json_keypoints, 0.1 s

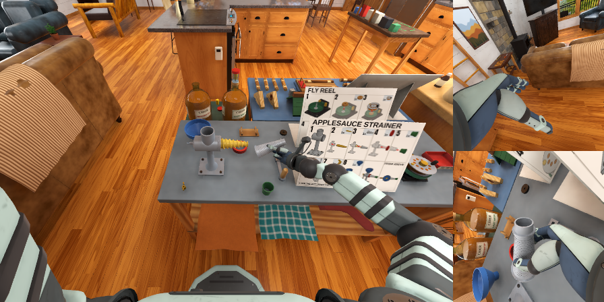R 612 -191 127, 61 79 -7, 46 -43 -78, 35, tips 13 16 104, 20 62 105, 5 64 105, -8 36 47. L 407 443 571, 40 28 -87, 57 -82 0, 81, tips 13 10 103, 18 -89 104, 3 -89 105, -11 -90 102. Base. Head 0 50. Camera 131 -1 678, 64 0 -77, 0 -100 0
{"right": {"points": [538.8, -285.8, 135.3, 599.7, -179.7, 148.6, 625.0, -203.0, 106.2], "thumb": [13.1, 16.1, 104.2], "index": [20.2, 62.0, 105.0], "middle": [5.4, 64.4, 104.9], "ring": [-8.4, 35.6, 47.2]}, "left": {"points": [358.4, 409.9, 675.6, 435.2, 402.1, 570.8, 378.0, 484.8, 571.0], "thumb": [12.6, 10.3, 103.3], "index": [17.8, -89.0, 104.3], "middle": [3.3, -89.5, 105.3], "ring": [-10.6, -90.1, 102.1]}, "base": [0.0, 0.0, 0.000], "head": [0.000, 0.872]}

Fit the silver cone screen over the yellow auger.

{"right": {"points": [521.3, -276.8, 139.1, 593.3, -180.5, 157.0, 605.8, -191.2, 120.9], "thumb": [16.0, 45.8, 94.3], "index": [18.5, 46.6, 101.0], "middle": [5.1, 50.0, 100.5], "ring": [-8.3, 35.6, 47.1]}, "left": {"points": [358.2, 409.8, 675.7, 435.1, 402.0, 571.0, 377.9, 484.8, 571.2]}}
